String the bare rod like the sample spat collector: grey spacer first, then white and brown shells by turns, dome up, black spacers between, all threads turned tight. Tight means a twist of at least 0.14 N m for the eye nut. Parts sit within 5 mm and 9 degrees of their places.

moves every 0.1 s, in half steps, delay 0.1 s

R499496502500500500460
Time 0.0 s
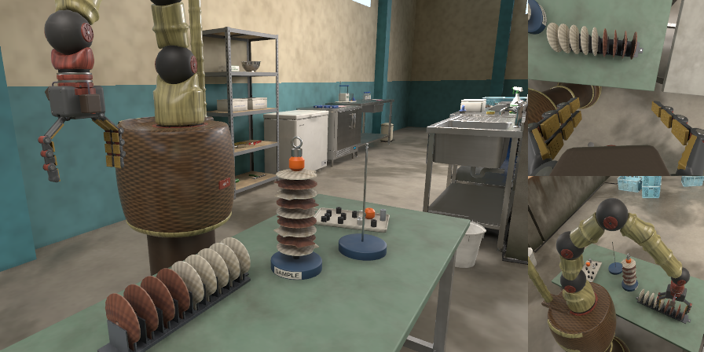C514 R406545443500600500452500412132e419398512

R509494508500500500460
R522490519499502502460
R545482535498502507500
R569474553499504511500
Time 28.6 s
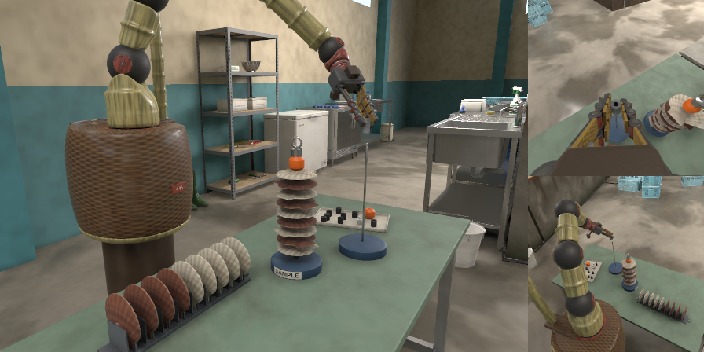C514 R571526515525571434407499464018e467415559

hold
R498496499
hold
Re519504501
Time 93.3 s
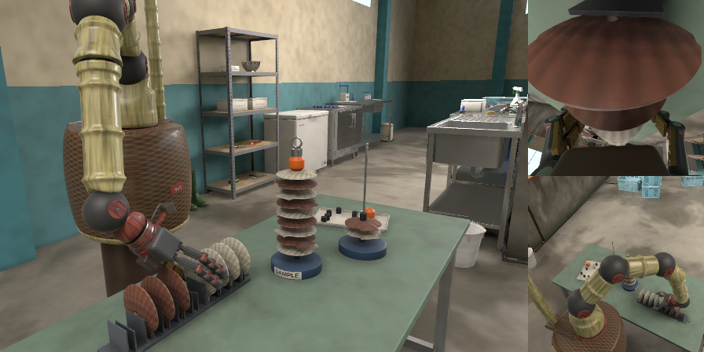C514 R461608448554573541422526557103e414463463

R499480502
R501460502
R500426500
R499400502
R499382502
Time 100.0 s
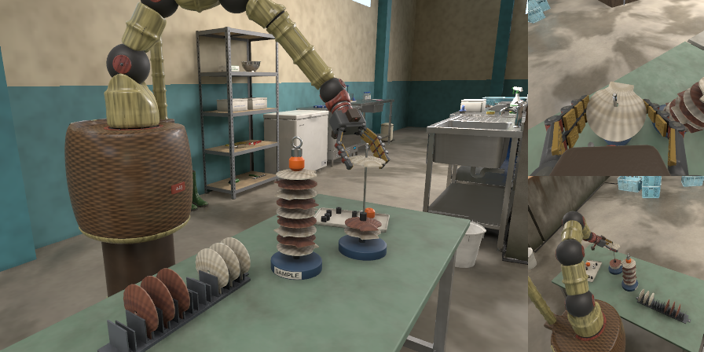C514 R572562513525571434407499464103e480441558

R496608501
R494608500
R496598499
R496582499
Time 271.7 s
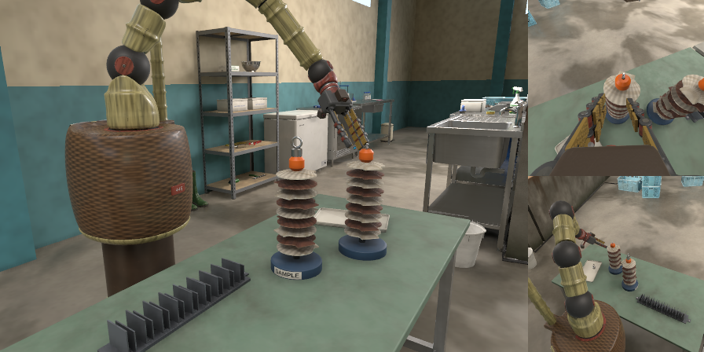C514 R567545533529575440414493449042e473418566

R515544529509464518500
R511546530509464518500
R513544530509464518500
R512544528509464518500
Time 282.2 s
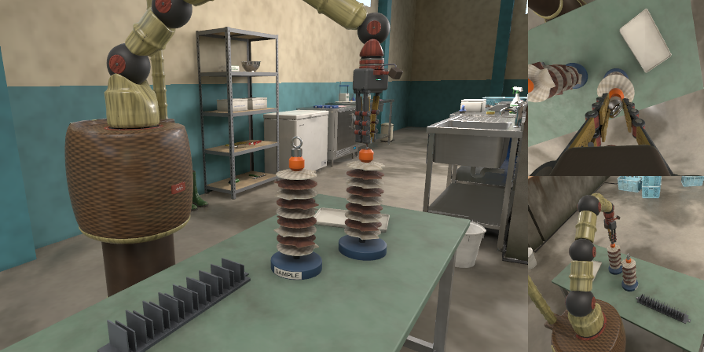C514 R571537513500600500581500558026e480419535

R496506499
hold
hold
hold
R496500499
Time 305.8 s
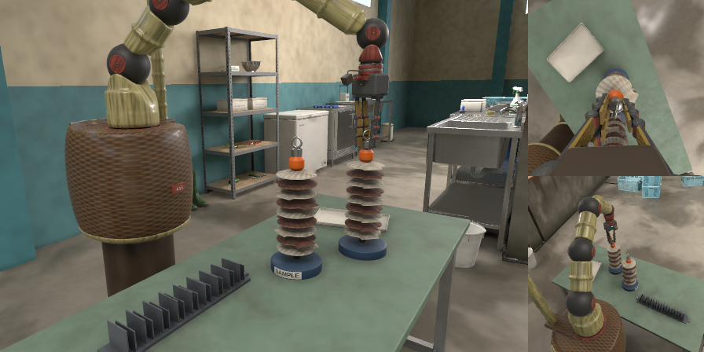C514 R571540513500600500547500412026e480421536

R496496501500610500500
R496496501500616500500
R496496501500616500500
R496496501500616500500
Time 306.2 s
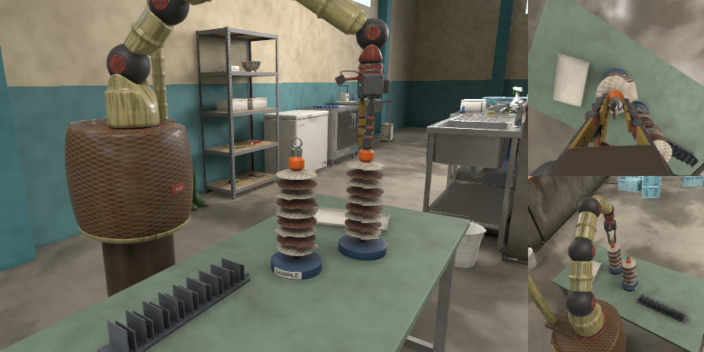C514 R571540513500600500483500401026e480421536

R496496501500616500500
R496496501500616500500
R496496501501616502500
R496496499501616502500
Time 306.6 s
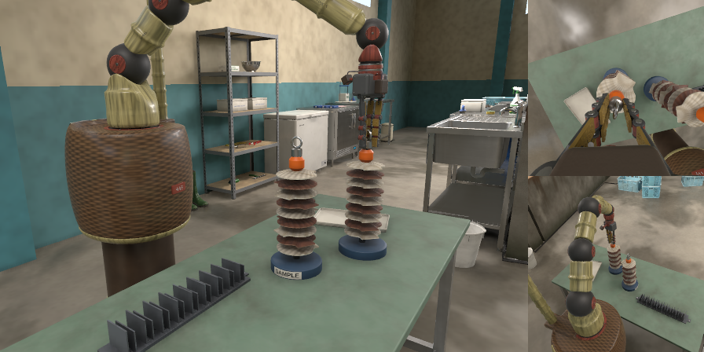C514 R571540513500600500417500444026e480421536

R496496499501616502500
R496496499500616500500
R496496501500616500500
R496496501501614502500
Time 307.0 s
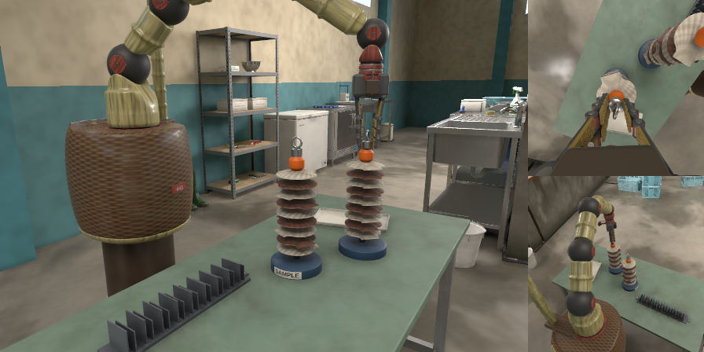C514 R571540513500600500403500522026e480421536

R496496501501614502500
R496496499500616500500
R496494499500616500500
R496494499500608500515
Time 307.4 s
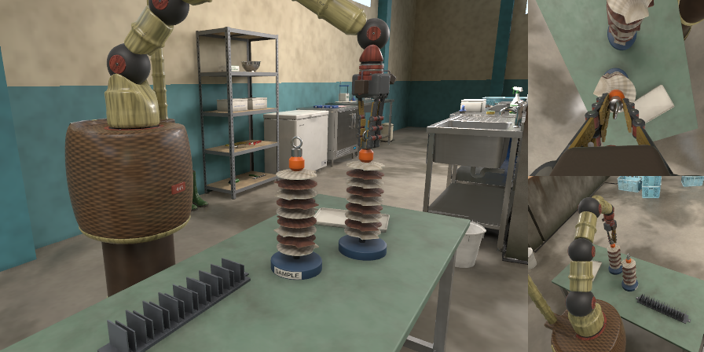C514 R571540513500600500449500586026e480421536

R496494499500570500500
R496494499500528500500
hold
hold
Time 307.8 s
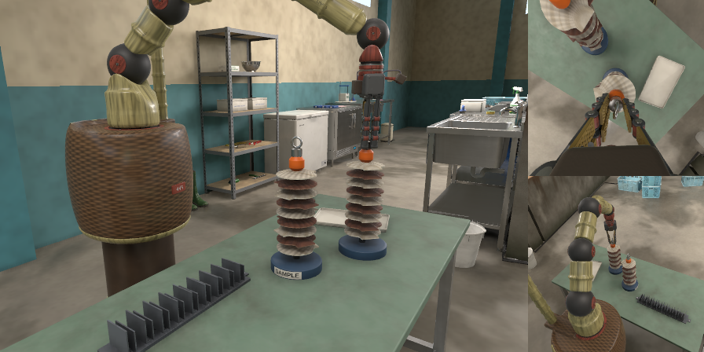C514 R571540513500600500498500600026e480421535

R496494501500500500500
hold
hold
R496496499
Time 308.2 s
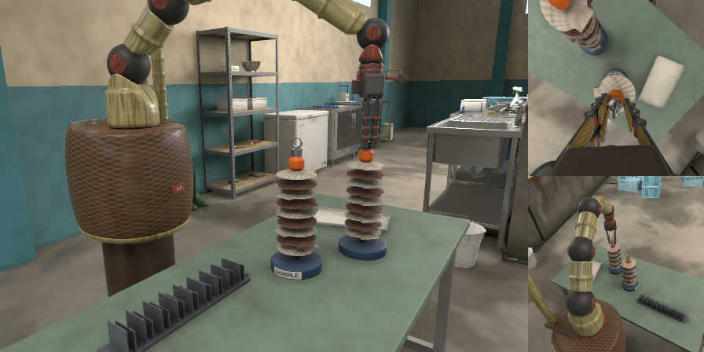C514 R571540513500600500498500600033e480421536

hold
hold
Re518510497
hold
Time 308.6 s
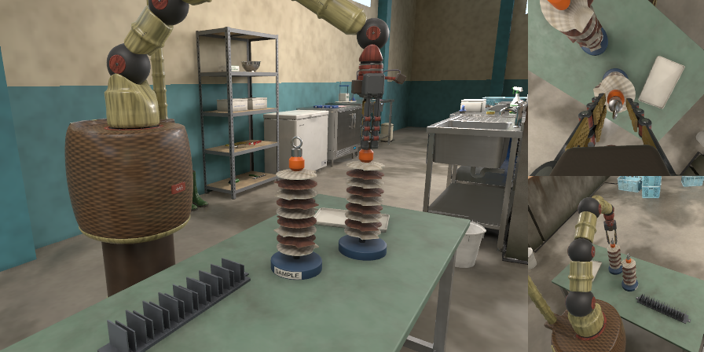C514 R571540513500600500498500600041e480421535

hold
hold
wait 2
R498498499500484500500
R498498499500464500500
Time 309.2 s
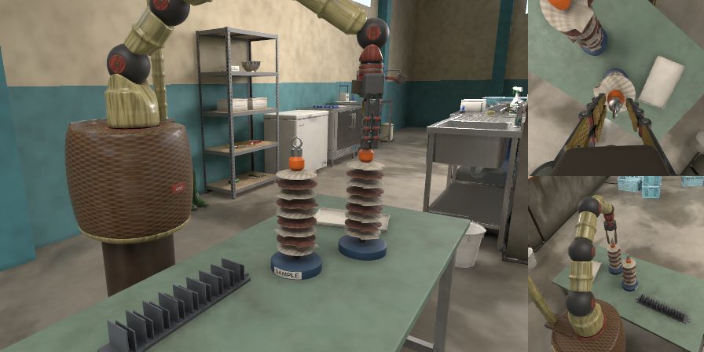C514 R571540513500600500498500600041e480421535

R498498499500432500500
R498496499500406500500
R498496499502390499500
R496496499502386499500
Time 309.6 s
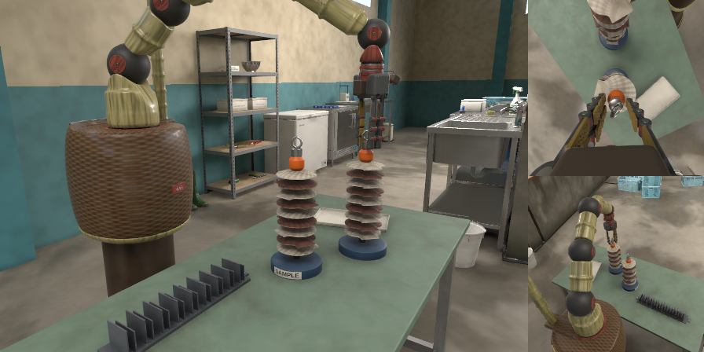C514 R571540513499600500448500585041e481422535

R496496499500386500500
R496496499499386498500
R498496499502386499500
R496496499502386499500
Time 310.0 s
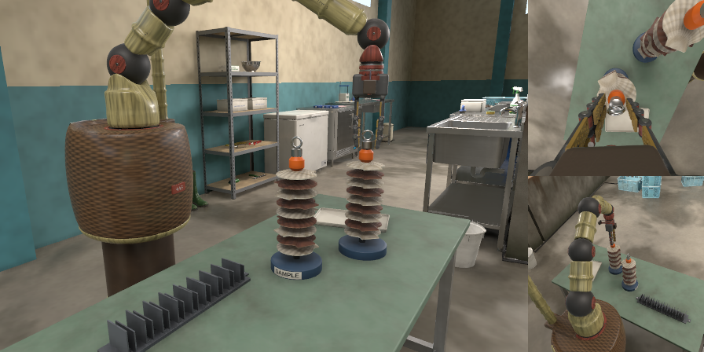C514 R571540513500600500402500521041e480421536

R498496499500388500500
R498496499499388498500
R498496499500386500500
R496496499500386500500
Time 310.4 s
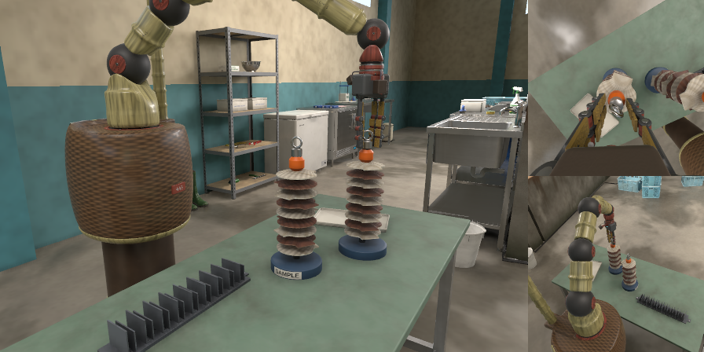C514 R572540513500600499417500445041e480421536

R496496499500386500500
R496496499502386499500
R496496499500386500500
R498496499500386500500
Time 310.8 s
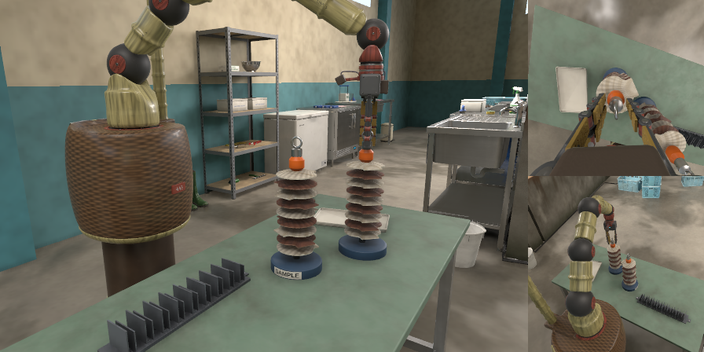C514 R571540513500600500482500402041e480421536

R498496501500386500500
R498496499502388499500
R496496499501388498500
R496496499499386498500
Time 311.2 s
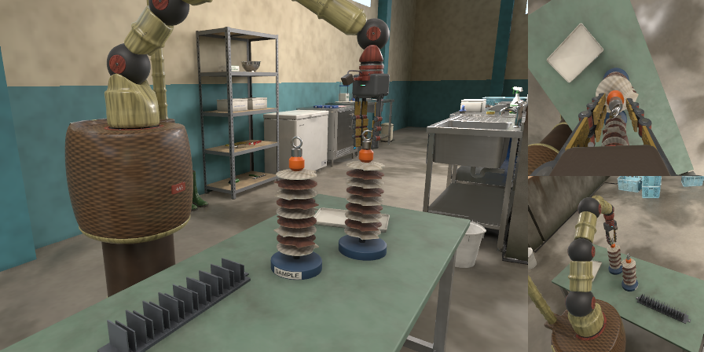C514 R572540513500600500558500418041e480422535

R496496501500386500500
R496496501500386500500
R498496499500386500500
R496496499500386500500
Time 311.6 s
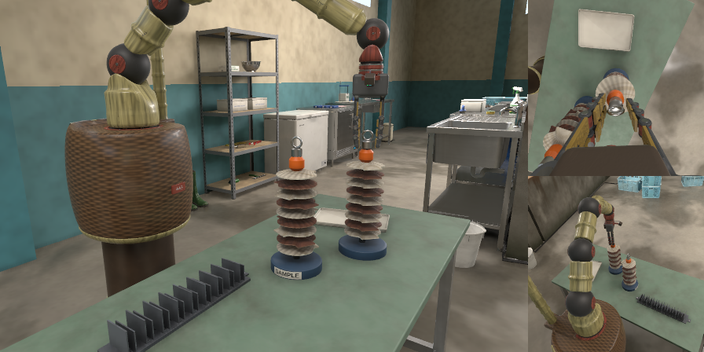C514 R571540513500600500600500495041e480421535

R496496499502386499500
R496496499502386499500
R496496499499388498500
R496496499499394498500
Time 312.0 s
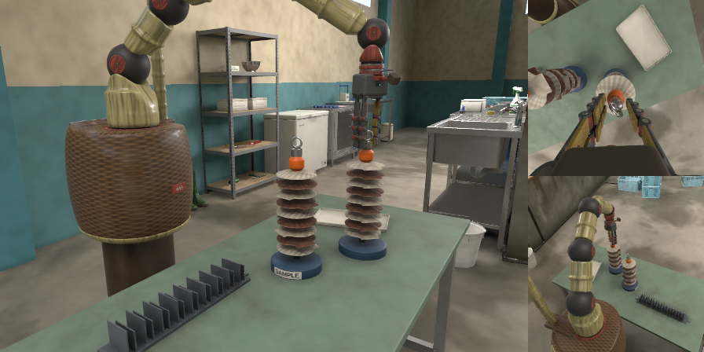C514 R571540513500600501579500561041e480422535

R496496501500430500500
R498496499
hold
R498496499502500499475
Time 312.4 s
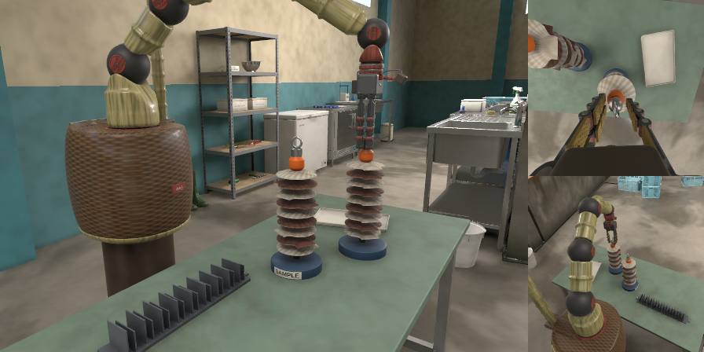C514 R571540513500600500548500588041e480422535

R496496499
R496496499
hold
hold
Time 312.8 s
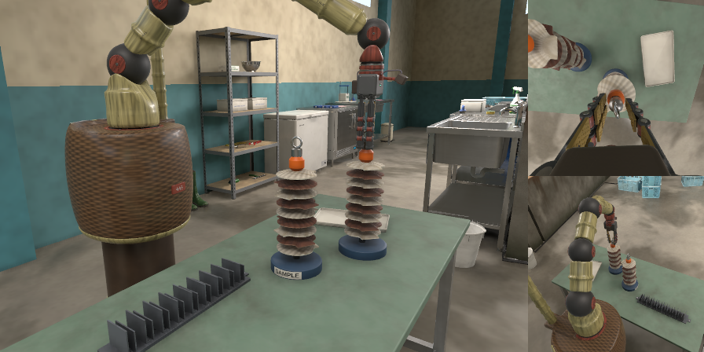C514 R571540513500600501548499588036e480422535

hold
hold
hold
R496496499500508500500
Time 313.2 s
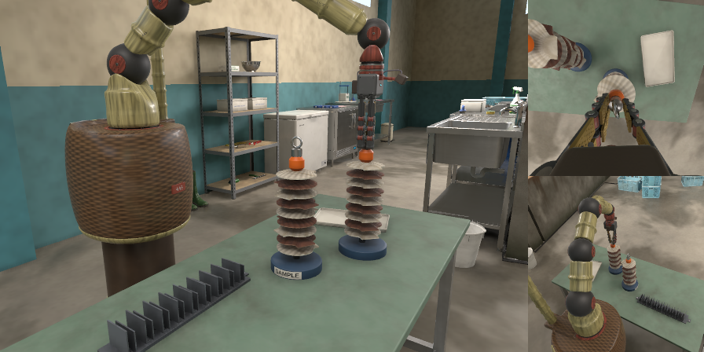C514 R571540513500600501548499588026e480422535

R496496499500544500500
R496496499500584500500
R496496499498606501500
R496496499498610501500
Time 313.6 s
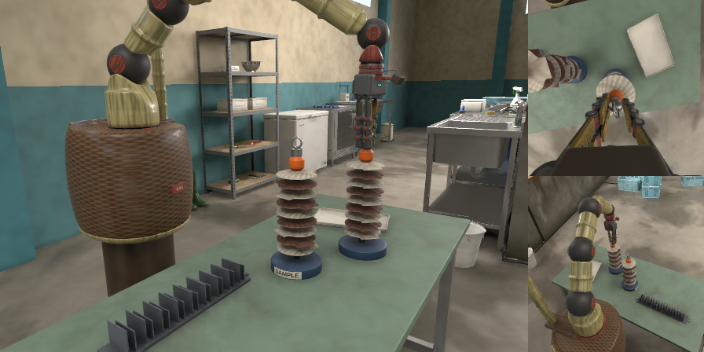C514 R571540513500600501578499563026e480422535

R496496499500610500500
R496496499500610500500
R496496499500610500500
R496496499500610500500
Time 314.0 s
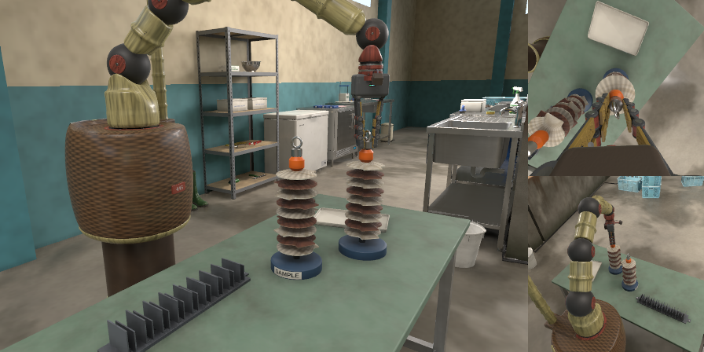C514 R571540513501600500598499481026e480421535

R496496499501610502500
R498496499501610502500
R498496499500610500500
R498496499500610500500
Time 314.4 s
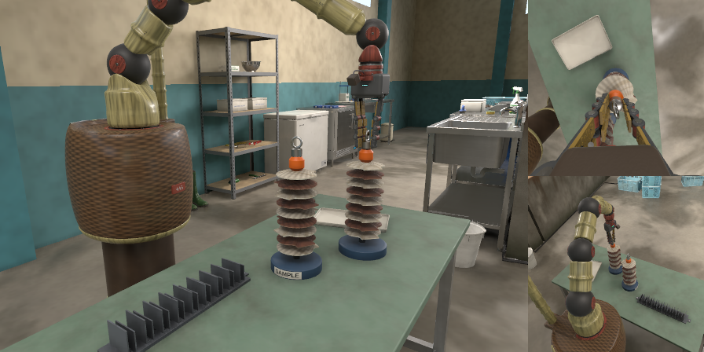C514 R571540513500600500564500423026e480421536

R498496499500612500500
R498496499500612500500
R498496499500610500500
R498496499500610500500
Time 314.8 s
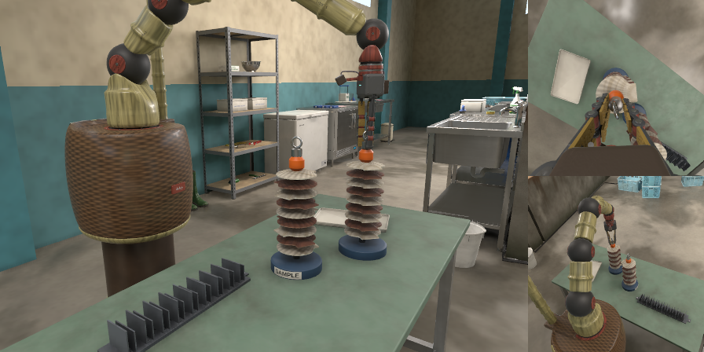C514 R571540513500600500482500402026e480422536

R498496499500610500500
R498496499500610500500
R498496499500610500500
R498496499500610500500
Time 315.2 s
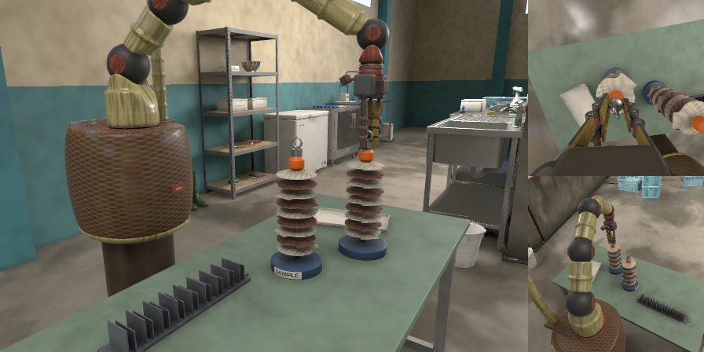C514 R571540513500600500424500435026e480422536

R498496499498610501500
R498496499498612501500
R498496499500612500500
R498496499500610500500
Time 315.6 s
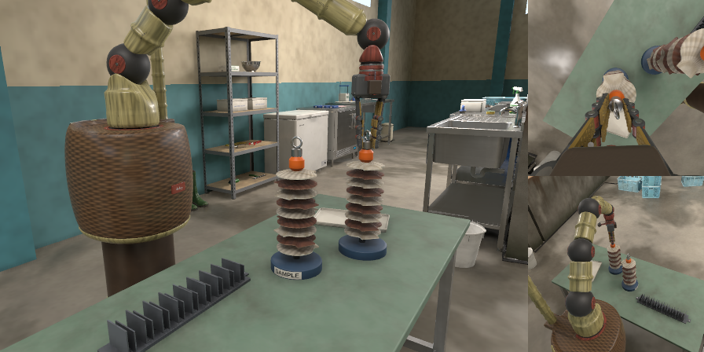C514 R571540513499600500400499507026e480422535

R498494499498610501500
R498494499498604501500
R497496497500570500500
Re513502496
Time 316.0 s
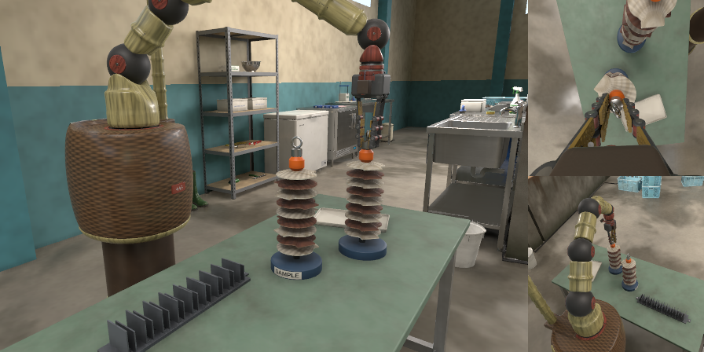C514 R571540513499600500430500572027e480422536

hold
R498496499
R498496499498500499500
hold
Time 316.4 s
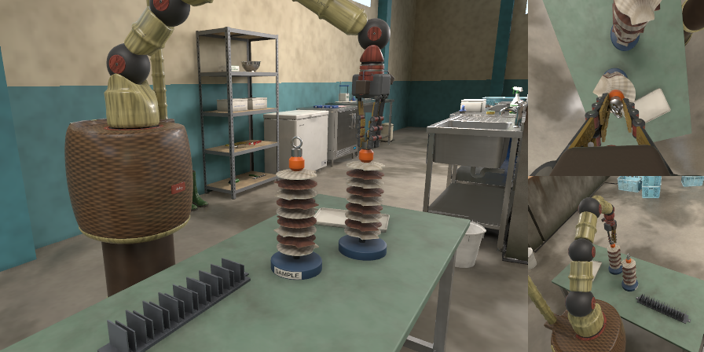C514 R571540513499600501434499575026e481422535

hold
R498496499499522498500
R498496499499538498500
R498496499499532498500
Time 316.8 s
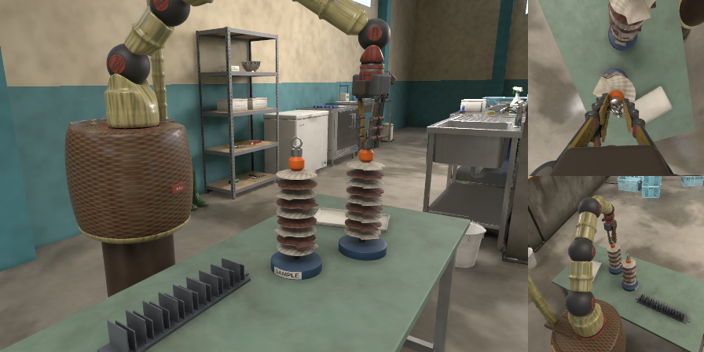C514 R571540513499600501442499581027e481422535

R498496499498514499500
hold
hold
R498496499499516498500
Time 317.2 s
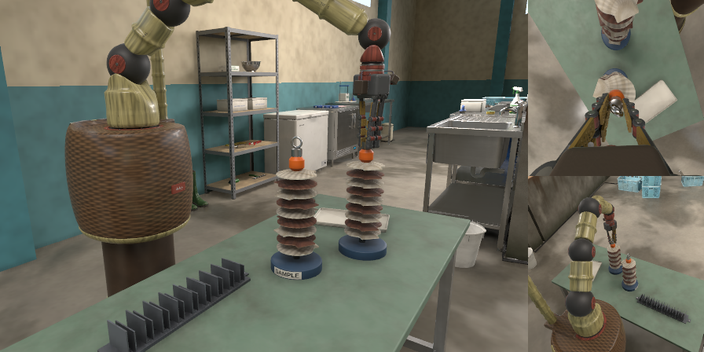C514 R571540513499600501450499587026e481422535

R498496499499530498500
R495496497498538499500
R495496497498534499500
R496496499500522500500
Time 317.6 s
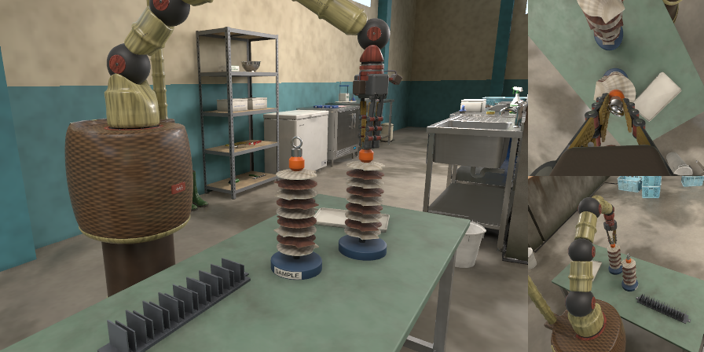C514 R571540513500600500467500594027e481422535

hold
hold
R498496499500504500523
hold
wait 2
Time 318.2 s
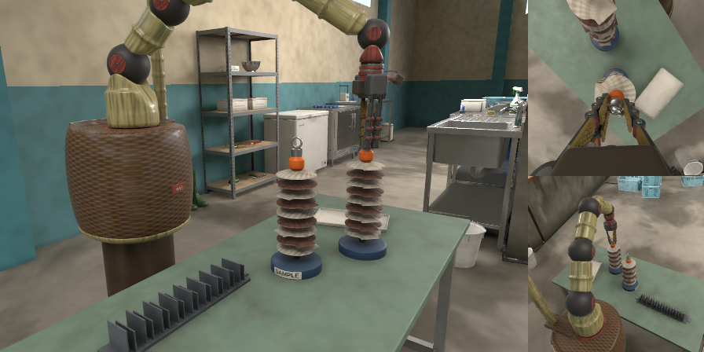C514 R571540513499600500473500596027e480422535

hold
hold
hold
hold
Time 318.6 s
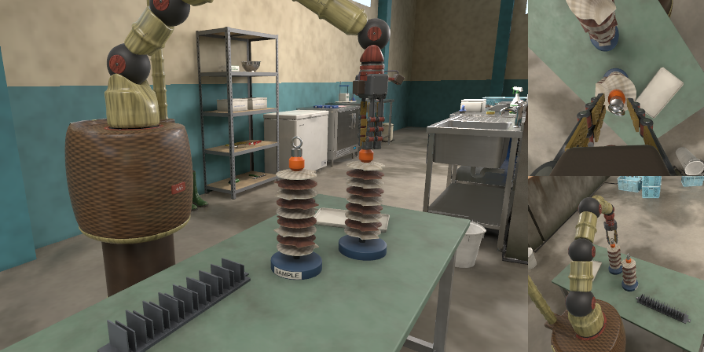C514 R572540513499600500474500597049e481422535

R496492501
R496480499
R496460499
R496430499
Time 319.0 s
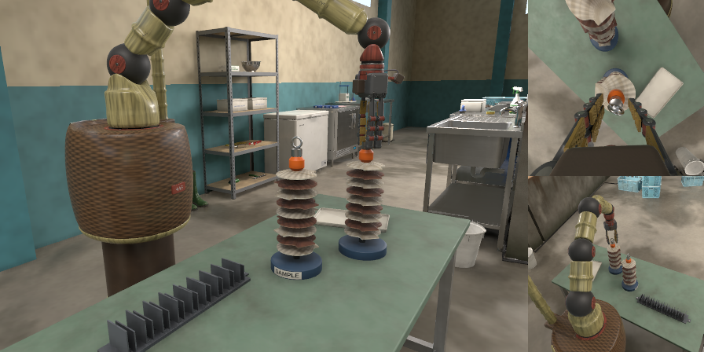C514 R571539513499600500474500597050e480421535

R494410500500498500500
R488418501500490500500
R478444504500482500500
R467474508500472500500
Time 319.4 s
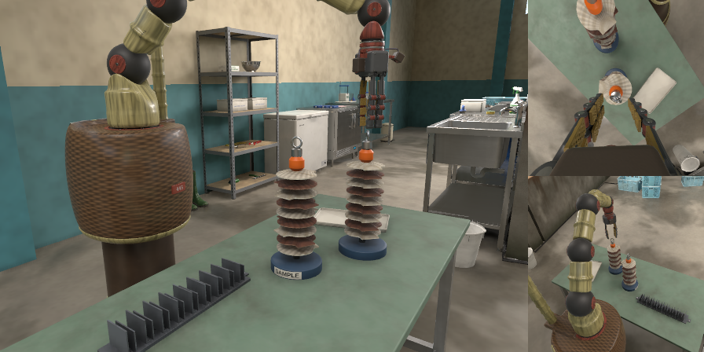C514 R571524513500600500472500596050e475414537

R459490510500464500500
R453498511500460500500
R453494511500460500500
R451496512501460502500
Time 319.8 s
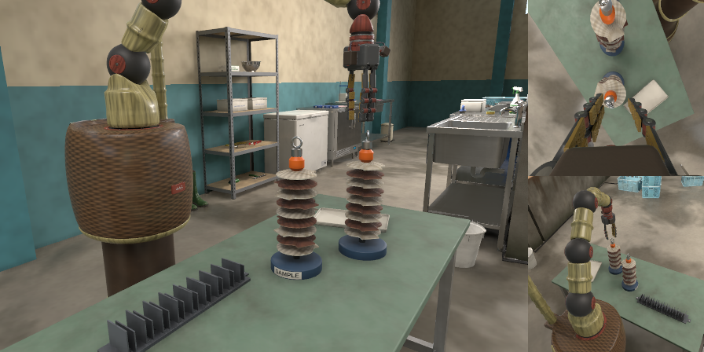C514 R562522515500600500447500585050e468407539

R453496510501460502500
R453498510500460500500
R455496509502464499500
R465496508502472499500
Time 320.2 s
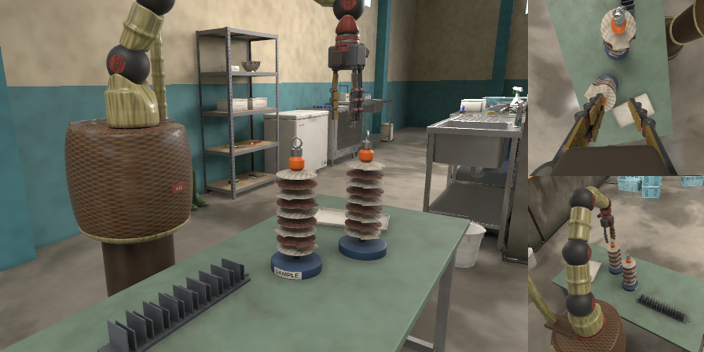C514 R554522517500600500428500569050e463403540

R476496505501482502500
R488498501501490502500
hold
R498496499500500500500
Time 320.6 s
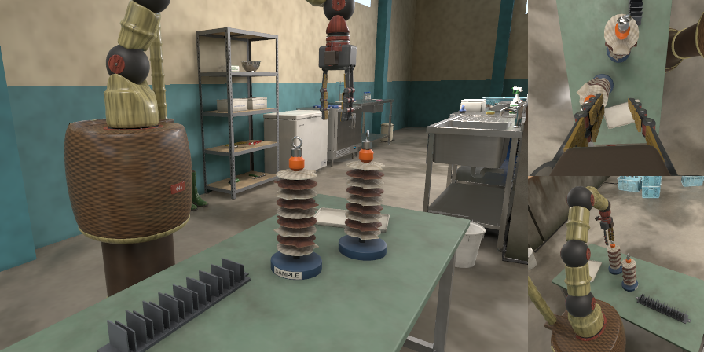C514 R550522519499600500418500558050e460401540

hold
hold
hold
hold
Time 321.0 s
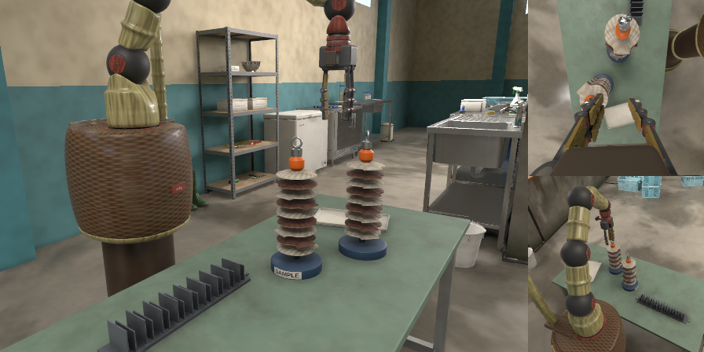C514 R550522519499600500418499557050e460400540

hold
hold
hold
hold
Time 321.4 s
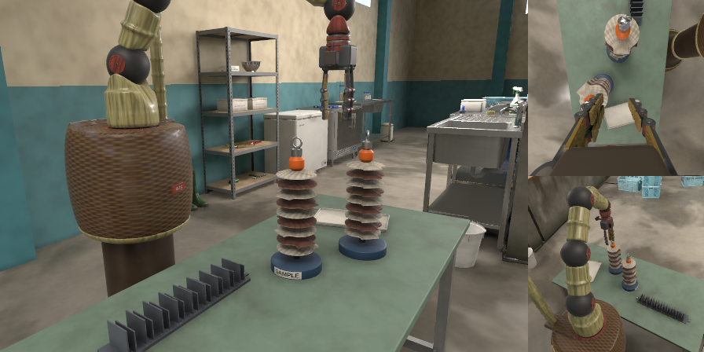C514 R550522519499600500418499558050e460400540

hold
hold
hold
hold
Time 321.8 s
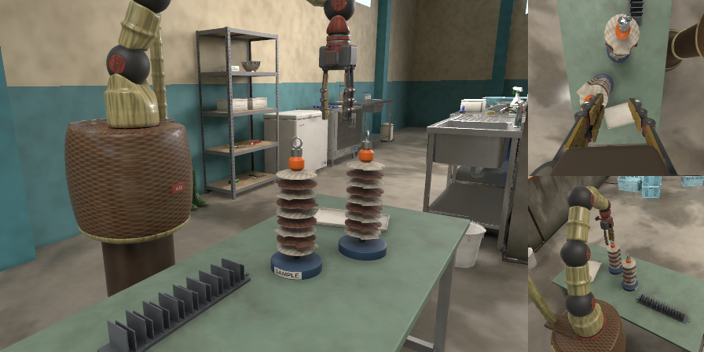C514 R550521519499600500418499558050e460400540

done
